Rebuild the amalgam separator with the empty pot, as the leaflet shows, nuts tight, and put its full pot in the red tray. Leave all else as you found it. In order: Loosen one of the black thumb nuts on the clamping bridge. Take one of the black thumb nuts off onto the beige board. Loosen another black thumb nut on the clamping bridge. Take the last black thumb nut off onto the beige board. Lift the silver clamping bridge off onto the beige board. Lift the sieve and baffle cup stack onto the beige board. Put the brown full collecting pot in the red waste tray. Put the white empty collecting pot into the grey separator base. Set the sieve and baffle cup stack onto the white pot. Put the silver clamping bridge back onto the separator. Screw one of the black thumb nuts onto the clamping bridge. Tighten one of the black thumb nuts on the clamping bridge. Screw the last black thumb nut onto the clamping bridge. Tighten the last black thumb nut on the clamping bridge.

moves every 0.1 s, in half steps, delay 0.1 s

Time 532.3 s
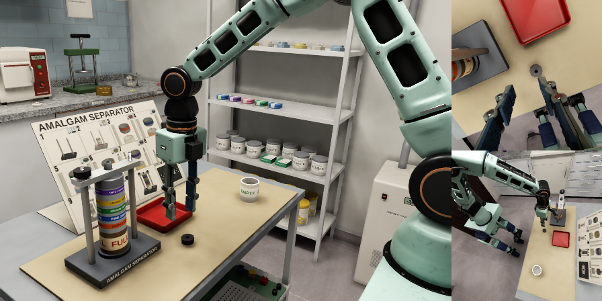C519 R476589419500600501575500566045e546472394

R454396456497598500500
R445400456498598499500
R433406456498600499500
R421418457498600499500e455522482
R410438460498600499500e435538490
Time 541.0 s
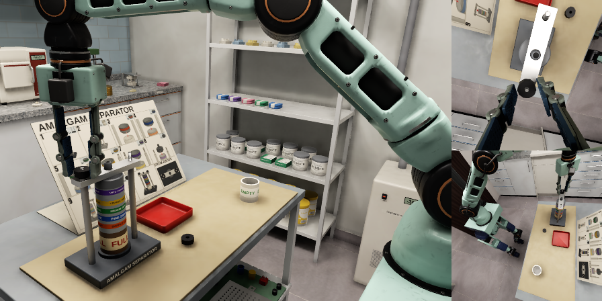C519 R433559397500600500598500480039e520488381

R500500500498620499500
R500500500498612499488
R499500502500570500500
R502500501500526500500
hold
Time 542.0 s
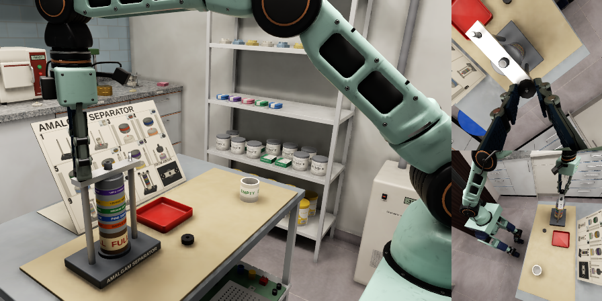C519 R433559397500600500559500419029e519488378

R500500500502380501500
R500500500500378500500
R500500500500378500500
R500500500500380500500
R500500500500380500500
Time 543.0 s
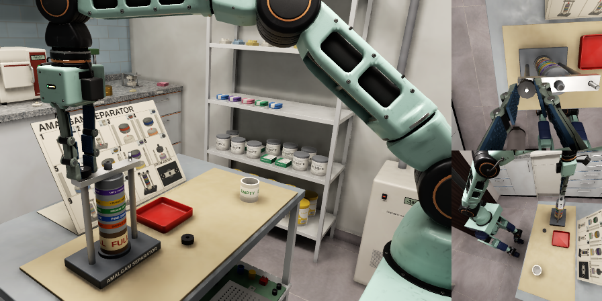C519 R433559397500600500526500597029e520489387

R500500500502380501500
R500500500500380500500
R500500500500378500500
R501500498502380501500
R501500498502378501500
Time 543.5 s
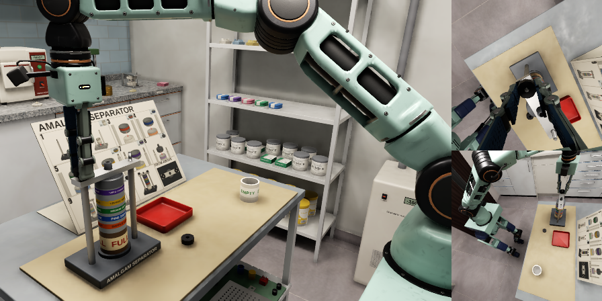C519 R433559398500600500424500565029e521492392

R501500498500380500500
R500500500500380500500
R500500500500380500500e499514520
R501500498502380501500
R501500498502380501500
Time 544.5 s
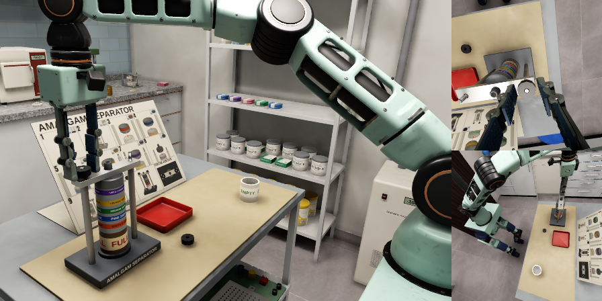C519 R433559397500600500452500412039e521496400

R500500500500552500500
R500500500500594500500
R498500499500616500500e499494489
R498500499498620499500
R500500500498620499500
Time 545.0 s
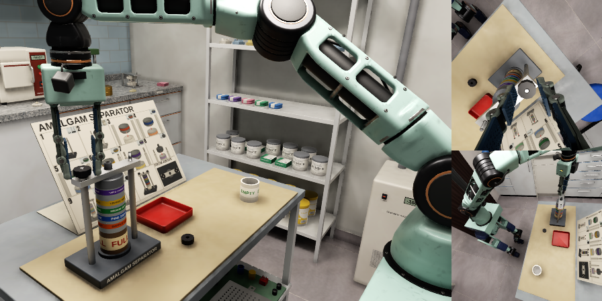C519 R433559397500600500407500464039e521494398

R500498500500622500500
R501500498500620500500
R500500500498622499500
R499500502497620500500
R500500500500620500500
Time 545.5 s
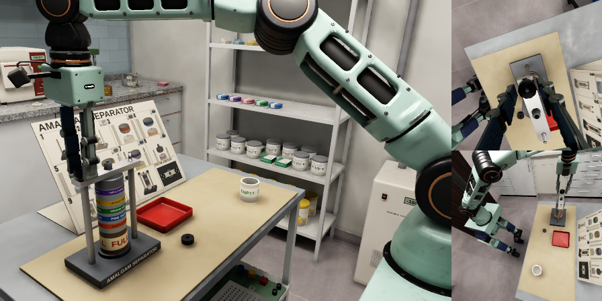C519 R433559397500600500427500569039e521492393

R503500500500620500500
R500500500500622500500e499492489
R499500502498622499500
R499500502497620500500
R500500500500620500500
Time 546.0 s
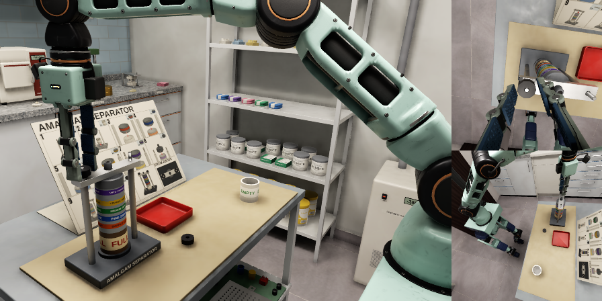C519 R433559398500600500530500595039e520490389

R501498498500622500500
R500500500500620500500
R499500502500620500500
R500500500499620502500
R500500500499620502500
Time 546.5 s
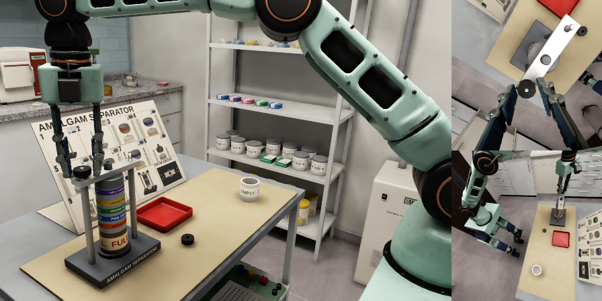C519 R433559397500600500599500514039e520488383

R502500501498620499500
R500500500498620499500
R500500500500620500500e499500489
R500500500500612500488
R500500500500572500500
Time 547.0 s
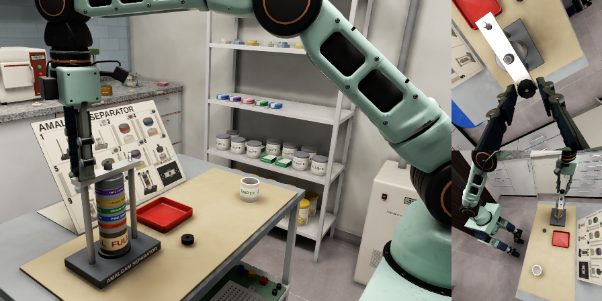C519 R433559397500600500556500417039e519488379

hold
hold
hold
hold
R500500500500500500494
hold
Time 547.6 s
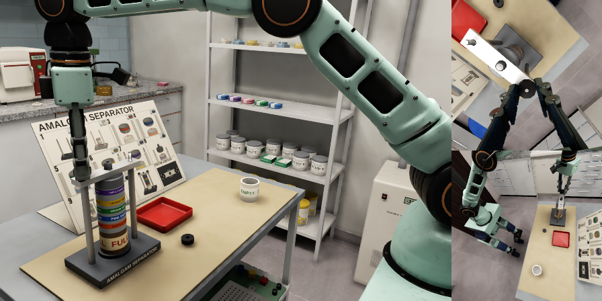C519 R433559397500600500537500407031e519488378

hold
R500500500500450500500
R500500500500400500500
R500500500500382500500
R500500500500382500500
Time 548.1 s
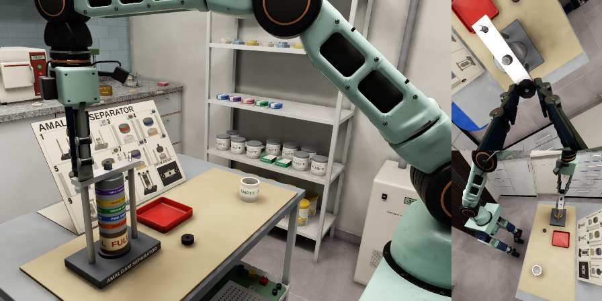C519 R433559397500600500568500427031e519488379

R500500500502378501500
R500500500502378501500
R500500500500378500500
R500500500500378500500
R500500500500380500500
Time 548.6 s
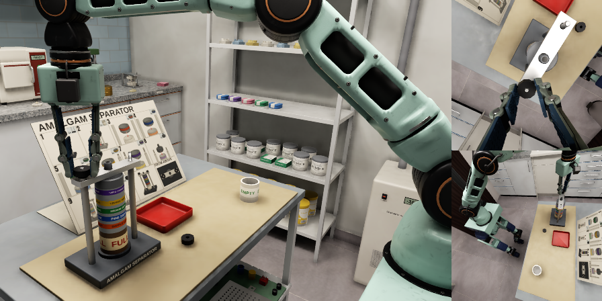C519 R433559397500600500596500529031e520489384

R500500500500380500500
R500500500502378501500e503504524
R500500500502380501500
R500500500500380500500
R500500500501380498500
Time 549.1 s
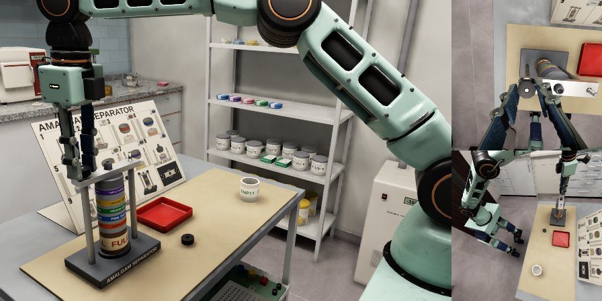C519 R433559398500600500515500599031e521490389

R500500500502380501500
R500500500502380501500
R501500498502378501500
R501500498502380501500
R501500498502380501500
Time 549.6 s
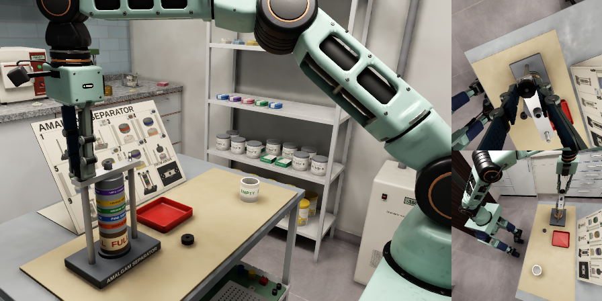C519 R433559398500600500417500556031e521492393

R501500498502380501500e500512521
R501500498502378501500
R501500498500380500500
R501500498500380500500
R501500498500388500510
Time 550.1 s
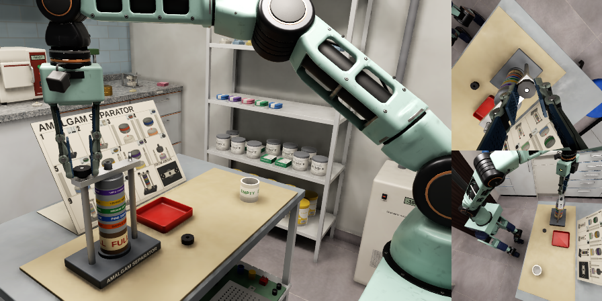C519 R433559398500600501413500450031e521495398

R501500498500428500508
hold
R499500502500496500500
R499500502500508500500
R500500500500550500500
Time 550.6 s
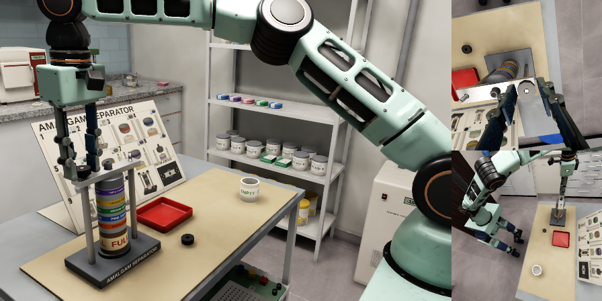C519 R433559397500600500452500412039e520496399

R500500500499596502500
R500500500499616502500
R500500500498620499500e499492489
R498498499498622499500
R500500500498620499500
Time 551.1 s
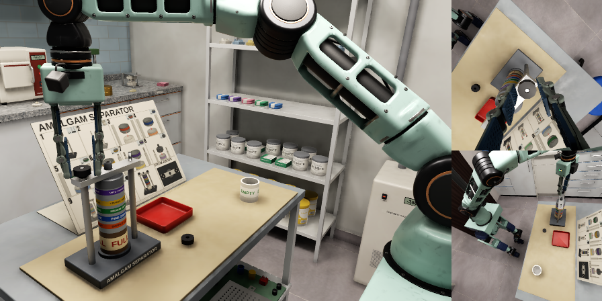C519 R433559397500600500403500474039e521494397

R501500498500620500500
R500500500500620500500
R499498502500622500500
R499500502498620499500e500498487
R500500500497620500500
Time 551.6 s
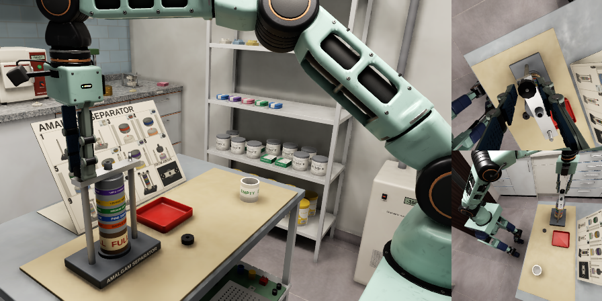C519 R433559397500600500436500576039e521491392

R500500500500622500500
R500498500500620500500
R498500499500620500500
R502502501498620499500
R500500500497620500500
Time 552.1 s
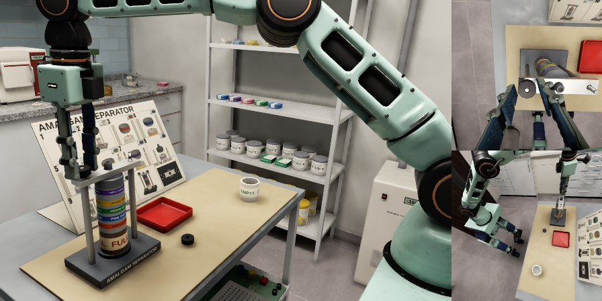C519 R433559397500600500541500591039e520489387

R500500500499620502500
R502500501500614500488e499496489
R500500500500570500500
R500500500500526500500
R500500500
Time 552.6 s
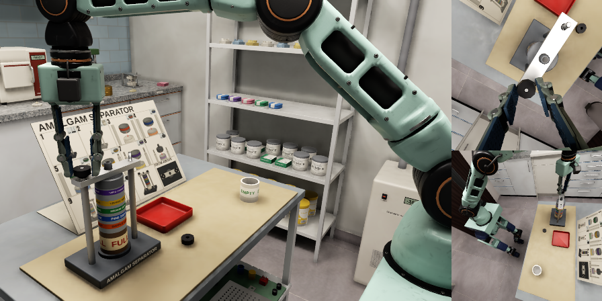C519 R433559397500600500598500518031e520488384

hold
R500500500500498500494
hold
hold
R500500500500476500500
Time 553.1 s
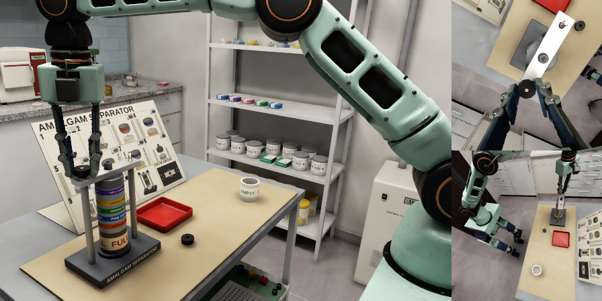C519 R433559397500600500599500516031e520488384

R500500500500430500500
R500500500500398500500
R500500500500388500500
R500500500502386501500
R500500500502386501500
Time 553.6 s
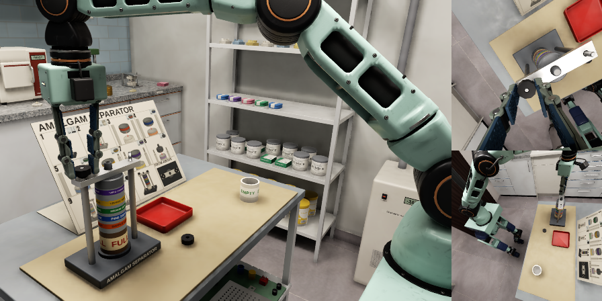C519 R433559398500600500569500573031e520489386

R500500500503386500500
R500500500501386498500
R500500500501386498500
R501500498502386501500e503506521
R501500498502386501500
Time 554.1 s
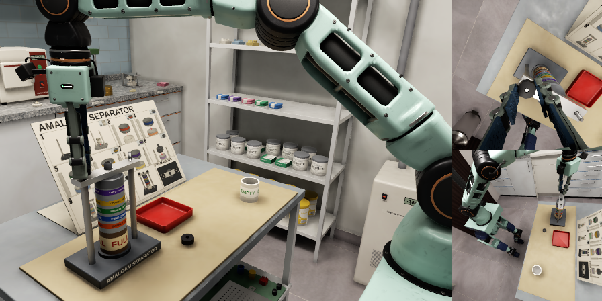C519 R433559398500600500470500595031e520491390

R501500498502386501500
R500500500502386501500
R500500500502386501500
R500500500502386501500
R501500498502388501500
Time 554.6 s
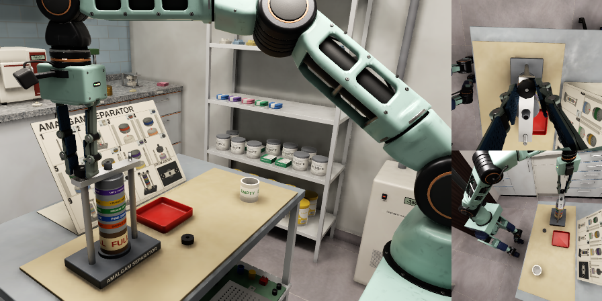C519 R433559398500600500402500520031e521493395

R501500498502386501500
R500500500500386500500e502514520
R500500500500384500500
R500500500500388500500
R501498498500414500500
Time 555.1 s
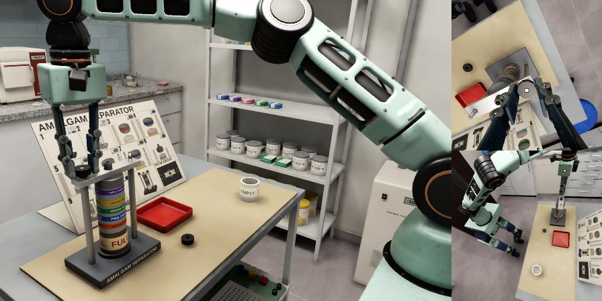C519 R433559398500600500435500424031e521496399

R500492500500458500500
R500488500500488500500
R498488499
R500490500
R500490500
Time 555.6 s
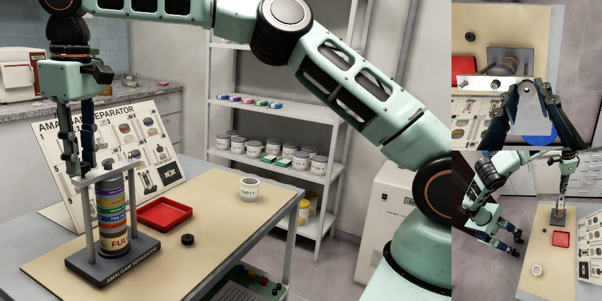C519 R433557397500600500470500405031e520496399

R500488500
R500488500
R500490500
hold
hold
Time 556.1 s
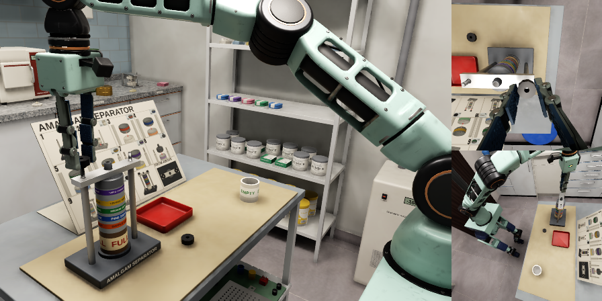C519 R433554397500600500469500405031e520496398

hold
R510494501500502500500
R524490499500504500500
R551502499500510500500
R577526499498518499500
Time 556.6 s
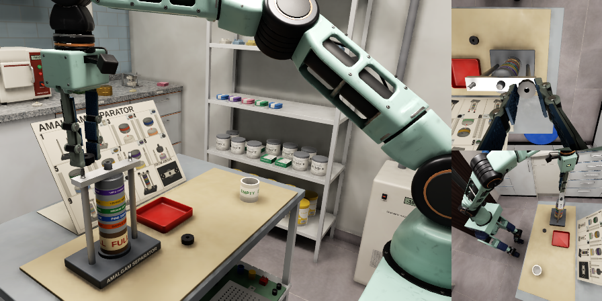C519 R437553397500600500467500406031e523494399

R597552506497536500500e594444541
R605570516497552500500e595448531
R600584522498564499500e579456515
R594594525498574496500
R586598528497578497500
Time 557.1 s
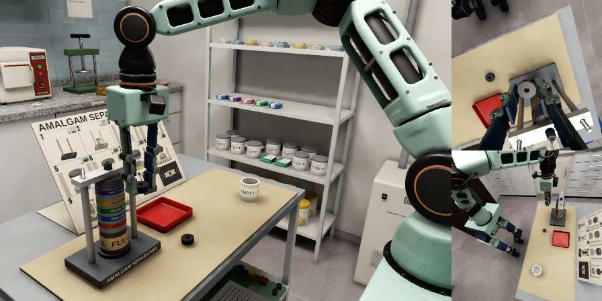C519 R462570401499600500429500429031e546479407

R583598532498580499500
R582598533500582500500
R582600533501584498500
R575594529500576497500
R562584526500564500500
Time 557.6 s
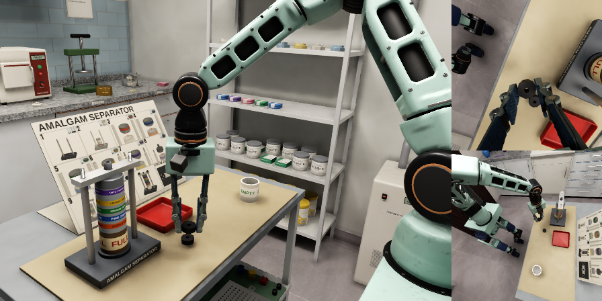C519 R485597409500600500400500497031e554474406

R540572515500542500500
R518558507500518500500
R506540502
R500520500501500498517
R500508500
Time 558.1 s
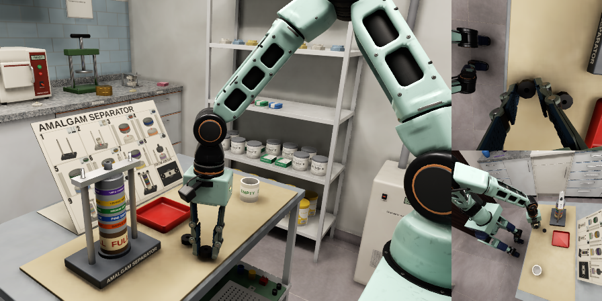C519 R492613412500600500403500523031e551477408

hold
hold
hold
hold
R498480499
R494454498500502500497
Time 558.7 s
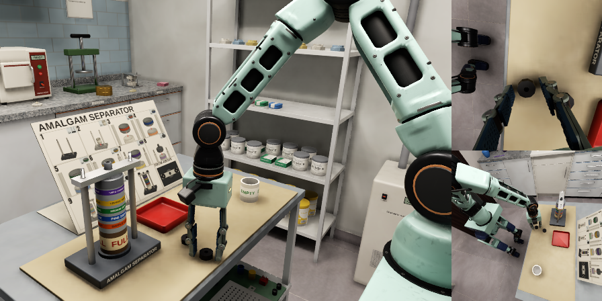C519 R492614412500600500403500523048e550478409

R480428496500506500500
R463410495500510500500
R450398491500512500500
R442392488500514500500
R441392486498514499500
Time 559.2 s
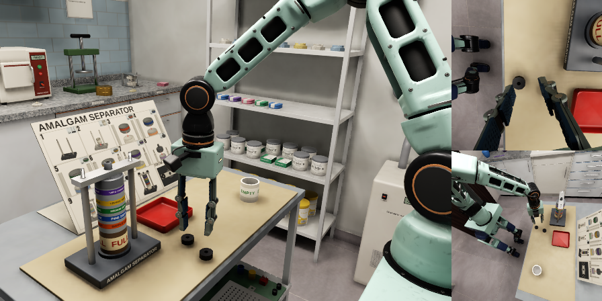C519 R485594411500600501404500529045e555472402

R439390488498514499500
R438392489500516500500
R432398490500516500500
R420406492500516500500
R408420498498518499500
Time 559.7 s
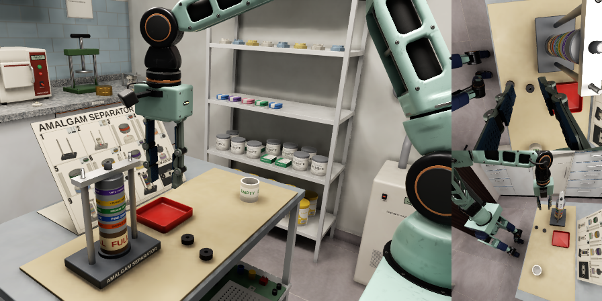C519 R468564408500600501409500542045e552470396

R401446505498518499500
R403474509500516500500
R423496511502512501500
R447508507502508501500
R475508505
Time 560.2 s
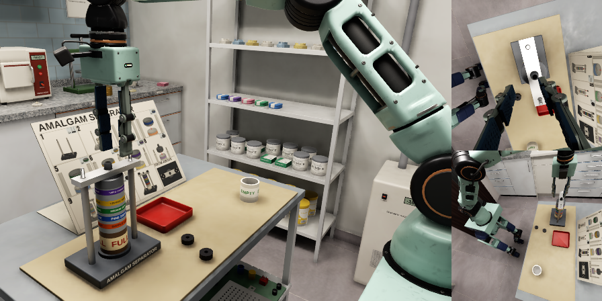C519 R445551409501600500416501555045e531483397

hold
hold
hold
R499512502
R499524502
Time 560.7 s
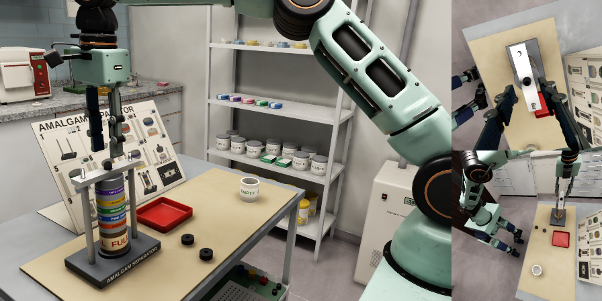C519 R442552409500600500417500556045e528486397

R499536502e502506513
R500540500
R500536500
R502526501
R502512501
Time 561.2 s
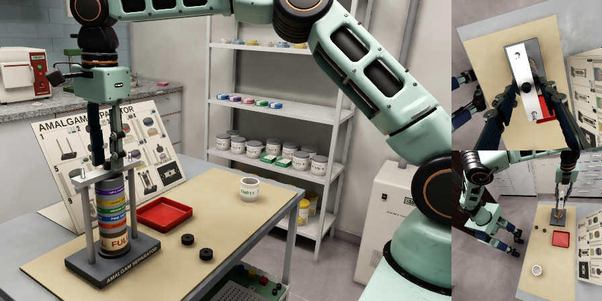C519 R441561410500600500417500556045e528487399

hold
hold
R498500499500500500478
hold
hold
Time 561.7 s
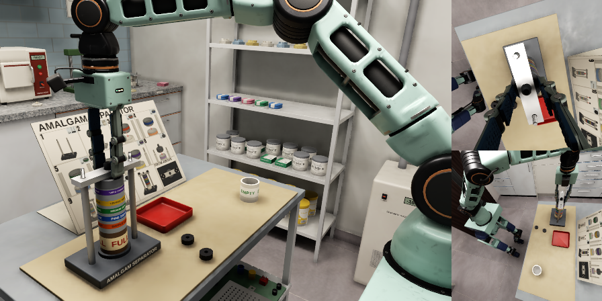C519 R441563410500600500417500556039e528487399

hold
hold
hold
hold
R500500500500500500490
hold
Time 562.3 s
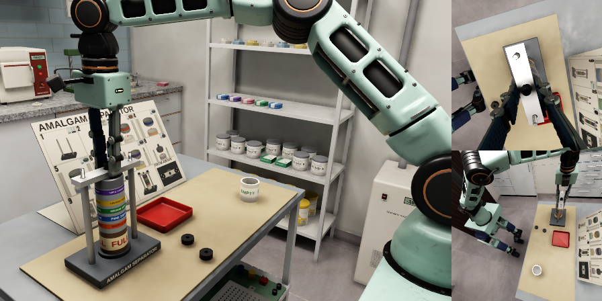C519 R441563410500600500417500556029e528488399

hold
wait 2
R500490500
R500480500
R500470500
R500466500
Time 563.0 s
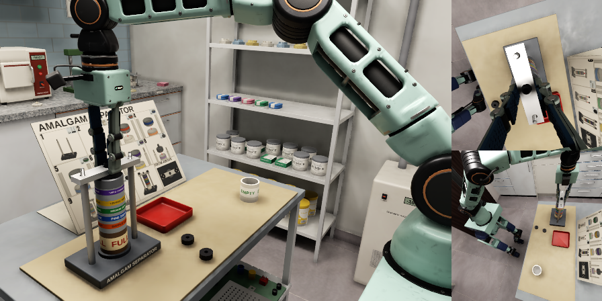C519 R441561410500600500417500556029e528487399

R501460498
R507458495
R522476487
R539502476
R561530460
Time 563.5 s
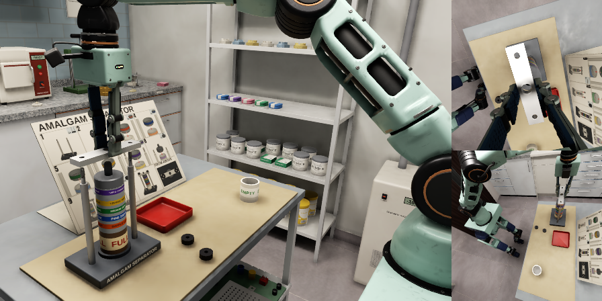C519 R443552408500600500417500556029e530484397

R575548448
R574572450
R562594461
R546610471
R537616479e494512516
